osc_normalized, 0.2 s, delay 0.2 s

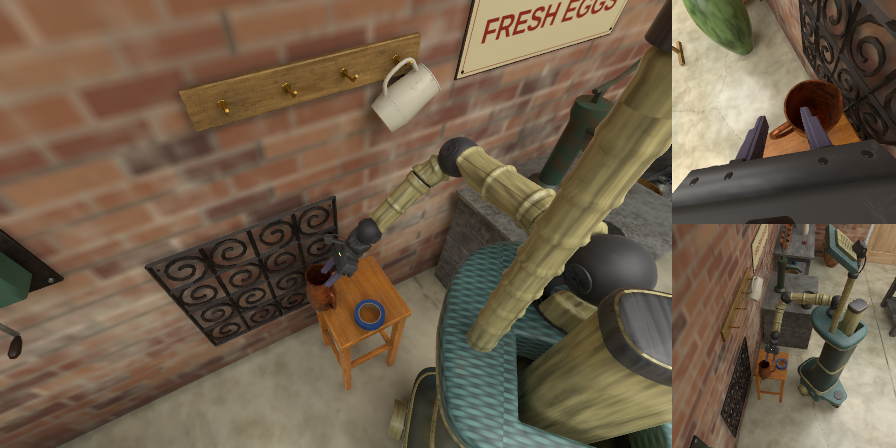R 170 543 823, -39 51 -76, 85 53 -8, 46. Camera -334 294 1706, 62 25 -75, 32 -94 -5

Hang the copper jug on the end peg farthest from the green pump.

[-0.027, 0.032, -0.105, 0.000, 0.000, 0.007, 0.16]
